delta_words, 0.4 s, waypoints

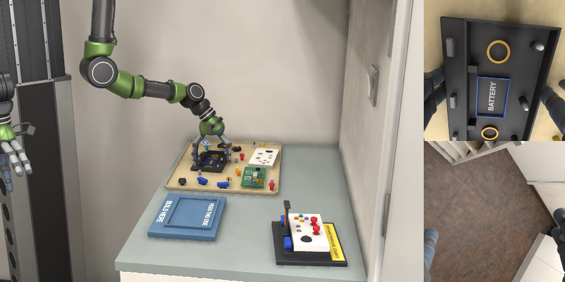R -492 530 1269, 37 82 -45, 52 -58 -63, 126, tips 0 -75 146, 12 74 147, -12 74 147. L 3 680 1831, 2 100 0, 98 -2 -21, 104, tips 0 60 147, 12 -61 147, -12 -61 147. Base. Camera 1534, 0 32 95, 100 0 0

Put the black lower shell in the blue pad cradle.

R right 0i500500500m500500500 L right 3 up 27 near 5 cw 1 close 17t500461497i500533500m500533500 B500500500
